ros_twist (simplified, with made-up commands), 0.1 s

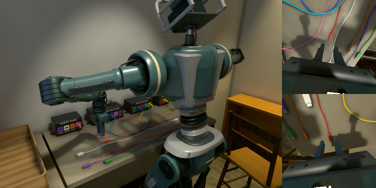R 312 -344 71, -1 -1 -100, 100 1 -1, 30. L 308 303 70, 0 0 -100, -100 0 0, 30. Base. Camera -542 649 609, 77 -54 -34, -57 -82 1

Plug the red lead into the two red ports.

right_twist: {linear: {x: 0.000, y: 0.000, z: 0.000}, angular: {x: 0.00, y: 0.00, z: 0.00}}
right_gripper: {position: 0.030}
left_twist: {linear: {x: 0.000, y: 0.000, z: 0.000}, angular: {x: 0.00, y: 0.00, z: 0.00}}
left_gripper: {position: 0.030}
cmd_vel: {linear: {x: 0.009, y: -0.089}, angular: {z: 0.00}}
